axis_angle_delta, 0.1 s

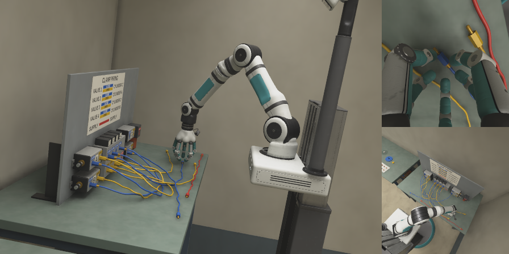R 475 -311 38, 0 -5 -100, -11 99 -5, 40, tips 0 -34 147, 23 -8 146, 15 20 146, -15 20 146, -24 -8 146. Base. Camera 285 1620 565, 9 -98 -19, -98 -12 15

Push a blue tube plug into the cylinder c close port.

position: -0.1 0.0 -1.2; rotation: -0.34 -0.86 0.39 0.4; gripper: 3.9; thumb: 0.0 0.0 0.0; index: 0.0 0.1 0.0; middle: -0.1 0.0 0.0; ring: 0.0 0.0 0.0; little: 0.0 0.0 0.0
